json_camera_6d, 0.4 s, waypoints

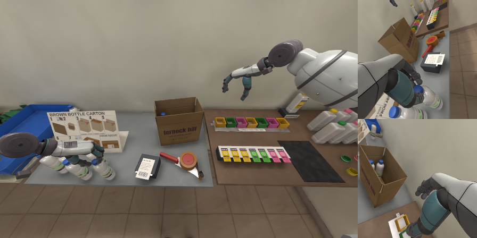R 302 -143 652, 1 69 72, -63 -56 54, 85, tips 21 5 153, 34 110 155, 9 111 155. L -415 204 578, 0 70 71, -83 40 -40, 23, tips 21 -36 154, 34 -79 155, 9 -80 155. Base. Head 0 46. Camera 1530, 0 -70 -72
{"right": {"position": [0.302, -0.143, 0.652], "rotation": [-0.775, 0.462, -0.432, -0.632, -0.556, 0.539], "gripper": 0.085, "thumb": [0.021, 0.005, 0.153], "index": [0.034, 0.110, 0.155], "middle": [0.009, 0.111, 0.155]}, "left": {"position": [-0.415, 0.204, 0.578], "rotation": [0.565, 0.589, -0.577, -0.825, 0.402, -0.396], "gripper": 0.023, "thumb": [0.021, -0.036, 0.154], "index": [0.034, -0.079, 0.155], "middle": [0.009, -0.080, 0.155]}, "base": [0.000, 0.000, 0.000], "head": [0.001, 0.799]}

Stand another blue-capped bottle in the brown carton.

{"right": {"position": [0.302, -0.143, 0.652], "rotation": [-0.775, 0.462, -0.432, -0.632, -0.556, 0.540], "gripper": 0.085, "thumb": [0.021, 0.005, 0.153], "index": [0.034, 0.110, 0.155], "middle": [0.009, 0.111, 0.155]}, "left": {"position": [-0.415, 0.204, 0.578], "rotation": [0.565, 0.589, -0.577, -0.825, 0.403, -0.397], "gripper": 0.005, "thumb": [0.022, -0.054, 0.149], "index": [0.032, -0.070, 0.152], "middle": [0.008, -0.070, 0.151]}, "base": [0.000, 0.000, 0.000], "head": [0.004, 0.800]}
